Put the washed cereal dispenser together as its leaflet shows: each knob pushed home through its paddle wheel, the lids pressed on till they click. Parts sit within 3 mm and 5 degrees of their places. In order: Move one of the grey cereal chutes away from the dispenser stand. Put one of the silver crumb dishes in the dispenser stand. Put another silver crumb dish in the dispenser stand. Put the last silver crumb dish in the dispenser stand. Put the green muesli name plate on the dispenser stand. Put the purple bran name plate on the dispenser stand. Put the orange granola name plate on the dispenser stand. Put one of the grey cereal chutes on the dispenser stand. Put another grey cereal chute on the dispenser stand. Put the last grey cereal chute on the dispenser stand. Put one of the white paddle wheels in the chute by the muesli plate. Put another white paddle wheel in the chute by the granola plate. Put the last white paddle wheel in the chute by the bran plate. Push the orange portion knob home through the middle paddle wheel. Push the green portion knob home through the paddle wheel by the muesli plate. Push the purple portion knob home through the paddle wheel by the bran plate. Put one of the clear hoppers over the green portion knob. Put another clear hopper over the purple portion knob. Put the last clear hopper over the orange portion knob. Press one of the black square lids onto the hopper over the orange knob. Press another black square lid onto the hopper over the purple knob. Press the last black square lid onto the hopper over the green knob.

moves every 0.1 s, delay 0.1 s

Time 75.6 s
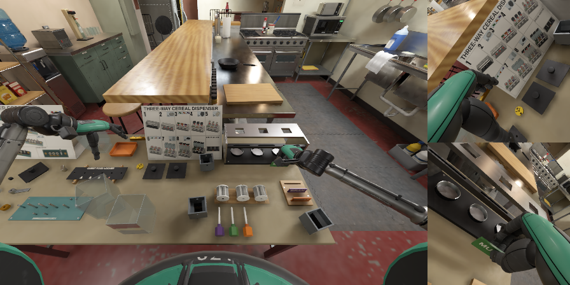C546 R572626344505599516501484599000t515539624i524554625m506553625r490542556l478542552e617567243 L402597340500600500458500409096t515512623i521394624m504394625r487393622l472396602e387576241 E500545

R455478517509500497500
R454477516509500496500
R454477516509501496500
R455478517509501497500e468519525
R457481517509500497500e468515525
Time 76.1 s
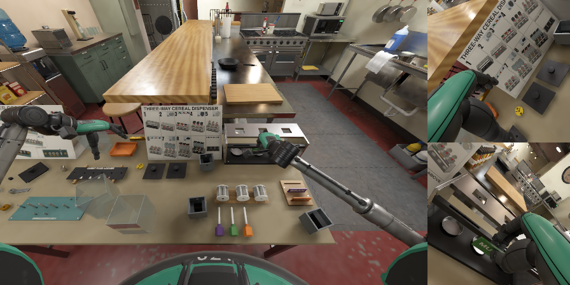C546 R549614353511595530500469595000t515539624i524554625m506553625r490542556l478542552e603581253 L402597340500600500458500409096t515512623i521394624m504394625r487393622l472396602e387576241 E500545

R461485517508500497500e469512523
R473499517505500498500
R487510516
R497511510501500500500
hold
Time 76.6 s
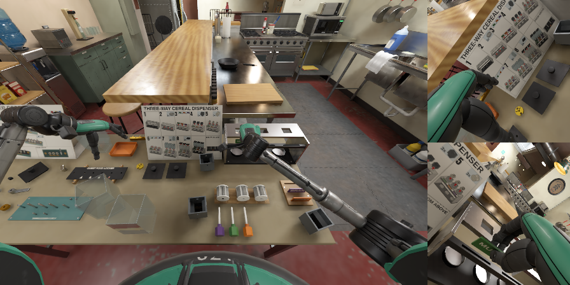C546 R533610363515590540499460591000t515539624i524554625m506553625r490542556l478542551e589586263 L402597340500600500458500409096t515512623i521394624m504394625r487393622l472396602e387576241 E500545

hold
hold
R498506500502499498500
R497511500503499496500
R497512499502499497500
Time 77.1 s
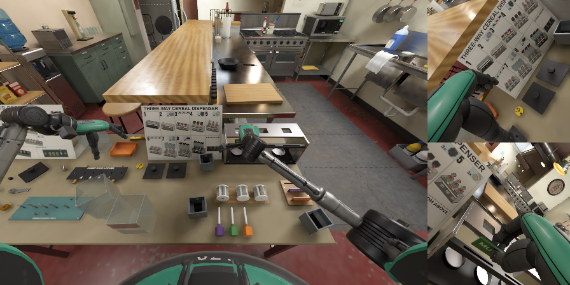C546 R533612364516590541499458591000t515539624i524554625m506553625r490542556l478542551e589587263 L402596340500600500458500409096t515512623i521394624m504394625r487393622l472396602e387576241 E500545

R500506500
R500503500495500500500
R500501502490500500500
R500500505486500500500
R501500508483500501500
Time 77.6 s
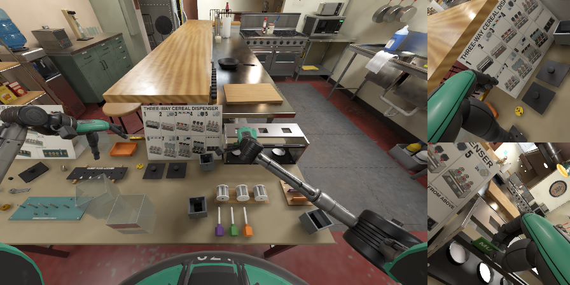C546 R532616364518591537497463593000t515539624i524554625m506553625r490542556l478542551e587587264 L402596340500600500458500409096t515512623i521394624m504394625r487393622l472396602e387576241 E500545

R501499509482499501500
R500499509482499501500
R499500508484500502500
R498501506487500504500
R501503503492499508500
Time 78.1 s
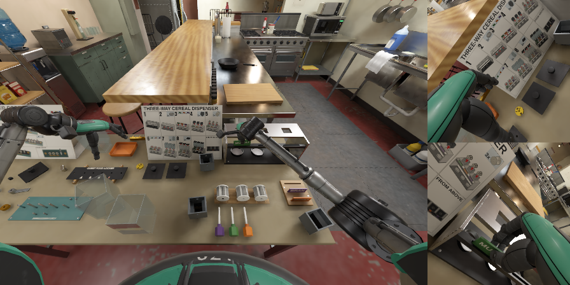C546 R532616367516598509497492600000t515539624i524554625m506553625r490542556l478542551e581583274 L402597340500600500458500409096t515512623i521394624m504394625r487393622l472396602e387576241 E500545

R505504502497500512500
R505505500500500510500
R503503500
hold
hold
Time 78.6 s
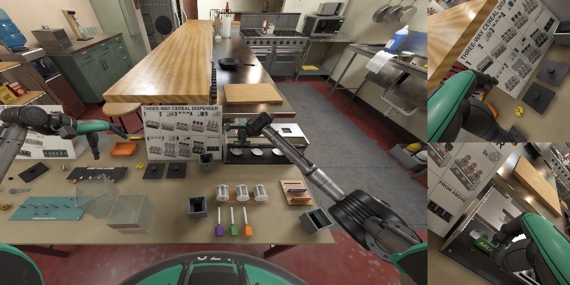C546 R533618368502600502496498600000t515539624i524554625m506553625r490542556l478542551e582583273 L402596340500600500458500409096t515512623i521394624m504394625r487393622l472396602e387576241 E500545

hold
hold
Rt501508498i499496499m500496498r500501500
Rt500503499i500499499m500498499r500501500
Rt500499500i500501500m500501500r500499500
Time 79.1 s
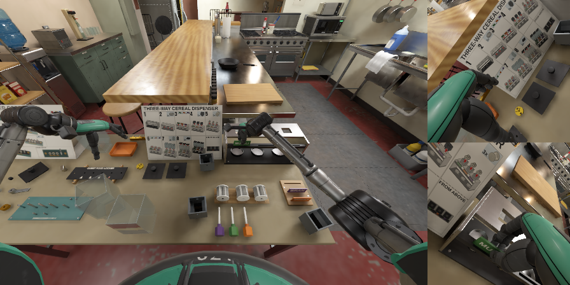C546 R533618368502600502496498600000t515539624i524554625m507553625r490543556l478542552e582583273 L402597340500600500458500409096t515512623i521394624m504394625r487393622l472396602e387576241 E500545

Rt500499500m500501500r500499500
Rt500498500i500502500m500502500
Rt500498500i500503500m500503500
Rt500495500i500506500m500507500r500500501l500499501
Rr500498503l500498504
Rr500499506l500499503
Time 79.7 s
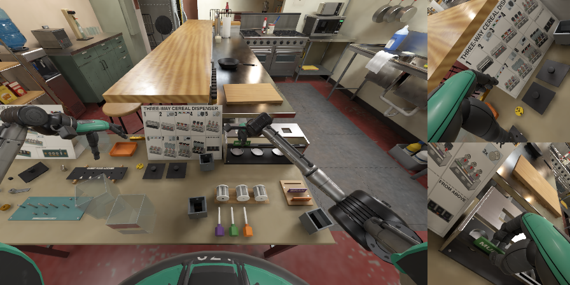C546 R533618367502600502496498600008t515535624i524558625m507558625r490542556l478541552e582583273 L402597340500600500458500409096t515512623i521394624m504394625r487393622l472396602e387576241 E500545

Rt500498500l501498503
Ri500501500r500500503l501498503
Rr500500502l501499503
Rr500500502
Rr500500502
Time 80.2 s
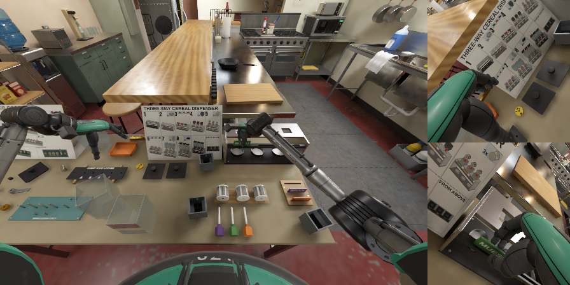C546 R533618368502600502496498600016t515531624i524562625m507562625r490540564l479538558e582583273 L402597340500600500458500409096t515512623i521394624m504394625r487393622l472396602e387576241 E500545

Rr500500502l500500501
R501497499
R502482499r500500501l500501501e505493504
R506469496t500498500i500502500m500502500e510490505
R520472487499500500500
R536487476499501501500
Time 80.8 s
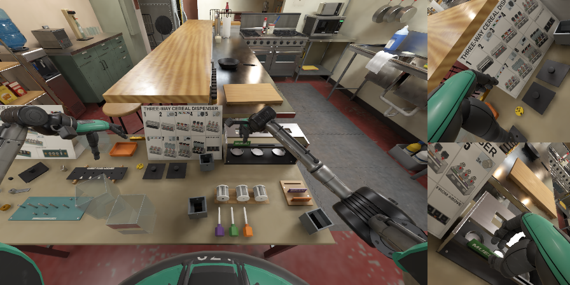C546 R534610366502600503496498600018t515530624i524563625m507563625r490540566l478539559e584581274 L402597340500600500458500409096t515512623i521394624m504394625r487393622l472396602e387576241 E500545

R546500470499501501500
R547509468
R546516469
R544520470499500501500
R543523471
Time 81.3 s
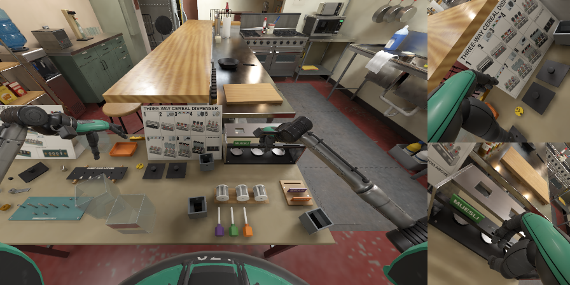C546 R557613352501600502497498600020t515529624i524564625m507564625r490540566l478539559e602579258 L402596340500600500458500409096t515512623i521394624m504394625r487393622l472396602e387576241 E500545

R543524472499501501500
R543525472
R543525471
R542525471499500500500
R542525472498501500500
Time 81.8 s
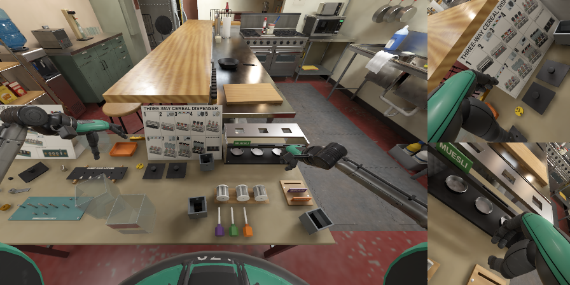C546 R579625337500600501498499600020t515529624i524564625m507564625r490540566l478539559e617568238 L402597340500600500458500409096t515512623i521394624m504394625r487393622l472396602e387576241 E500545

R542525473498501501500
R540525474
R530527480
R518528487
R509519494
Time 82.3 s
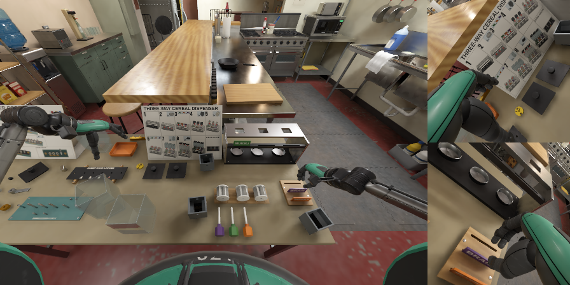C546 R597639324499600500499500600020t515529624i524564625m507564625r490540566l478539559e624553229 L402597340500600500458500409096t515512623i521394624m504394625r487393622l472396602e387576241 E500545

R503507498
hold
hold
R495505501500501500500
R491510501500502500500
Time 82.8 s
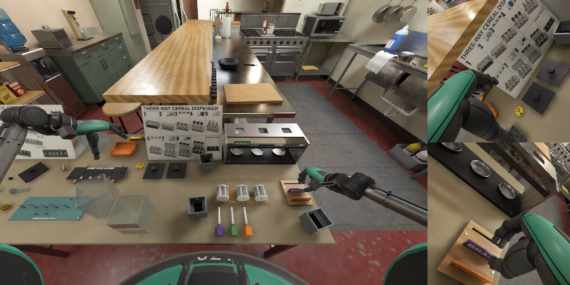C546 R599642323499600499499501600020t515529624i524564625m507564625r490540566l478539559e624555228 L402597340500600500458500409096t515512623i521394624m504394625r487393622l472396602e387576241 E500545

R492514501
R497515501
R499517500
R500516500
R500510500
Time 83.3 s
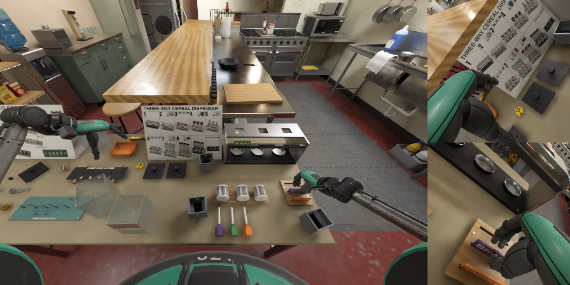C546 R596650324499600499501501600020t515529624i524564625m507564625r490540566l478539559e620563227 L402597340500600500458500409096t515512623i521394624m504394625r487393622l472396602e387576241 E500545

hold
hold
Rt500503500i500498500m500497500
Rt500505500i500496500m500495500
Rt500505500m500495500
Rt500505500i500496500m500495500
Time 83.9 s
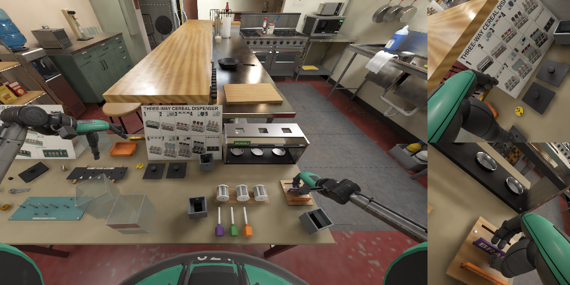C546 R596652324499600499501501600015t515532624i524562625m507561625r490540566l478539559e619565227 L402597340500600500458500409096t515512623i521394624m504394625r487393622l472396602e387576241 E500545

Rt500504500i500496500m500495500
Rt500504500i500496500m500494500
Rt500504500i500496500m500494500
Ri500496500m499499500
Rt500500499i500495500
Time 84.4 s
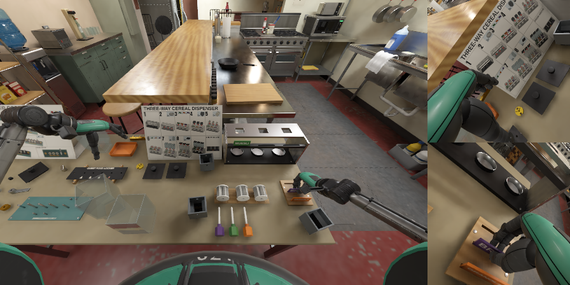C546 R596652324499600499501501600003t515537625i524556625m507554626r490540566l478539559e619565227 L402597340500600500458500409096t515512623i521394624m504394625r487393622l472396602e387576241 E500545

Rt500502499m500497499
Rt500507498i499499499m500494498
Rt501513496i499499498m500493497r500500497l501500498
Rt501515495i499497498
Rm499493497r500500497l501500497
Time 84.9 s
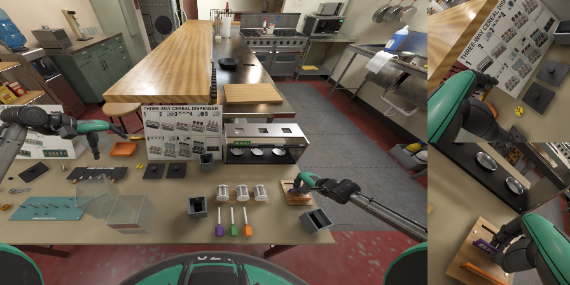C546 R596652324499600499501501600000t515538624i524554625m507553626r490540565l479539559e619565227 L402597340500600500458500409096t515512623i521394624m504394625r487393622l472396602e387576241 E500545

Rt501512496m499492496r500500497
Ri498495498l501500498
Rr500500497l500500498
R500498500
R500487500r500501497l500500498
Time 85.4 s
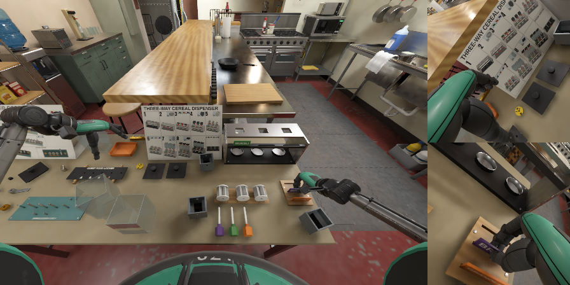C546 R596652324499600499501501600000t515539624i523554625m507553626r490540560l479539555e619565227 L402597340500600500458500409096t515512623i521394624m504394625r487393622l472396602e387576241 E500545

R500475500
R500468501i500496499r500501498l500501498e512472504
R500466505501500499500e511472505
R498463518505501497500
R496462530510501496500r500501499l500501499
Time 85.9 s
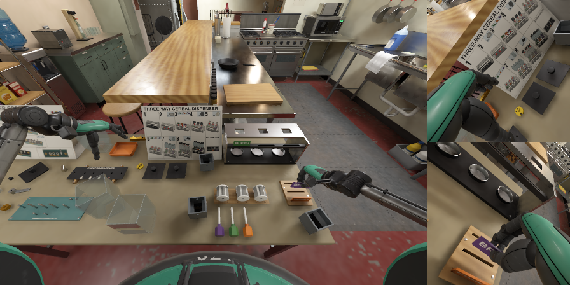C546 R596638325500600501501499600000t516539624i524554625m507553626r490541557l478540552e623556228 L402597340500600500458500409096t515512623i521394624m504394625r487393622l472396602e387577241 E500545

R496460539513501494500
R497461541514502494500
R496461541514502494500r499501499
R496463541515502493500
R496465541514501493500
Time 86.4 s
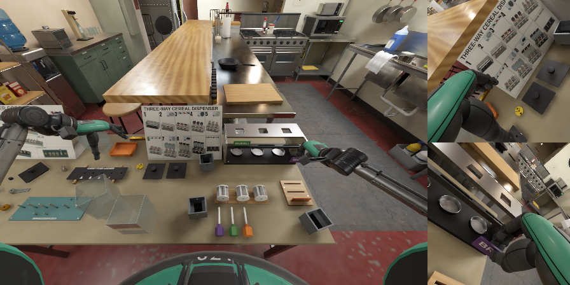C546 R595618346510597523503477597000t516539624i524554625m507553626r490542556l478541551e621563232 L402597340500600500458500409096t515512623i521394624m504394625r487393622l472396602e387577241 E500545

R497470540513501494500
R499487533509501496500
R499505525506501498500
R499510513
hold
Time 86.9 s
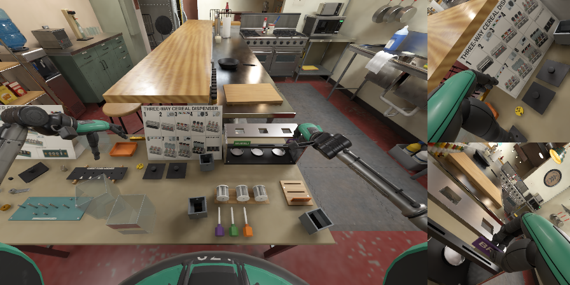C546 R594611364518591538502461592000t516539624i524554625m507553626r490543556l478541551e613574241 L402597340500600500458500409096t515512623i521394624m504394625r487393622l472396602e387576241 E500545

R500501499
hold
hold
hold
R500507500503493500500
R500513499505487500500
